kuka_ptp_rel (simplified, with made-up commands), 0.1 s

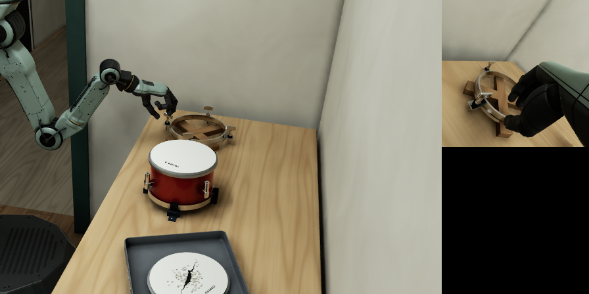R joints 8 15 133 16 -92 -10, 619 8 914, 33 6 -94, 92 18 34, 27, tips 19 33 149, 31 79 150, 8 79 150, -14 49 80. Torso joints 489. Base. Camera 579 -1891 1848, 12 86 -49, 99 -9 9

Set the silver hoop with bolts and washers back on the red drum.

PTP_REL {A1 0.39, A2 -1.60, A3 0.10, A4 0.86, A5 2.97, A6 -0.73}
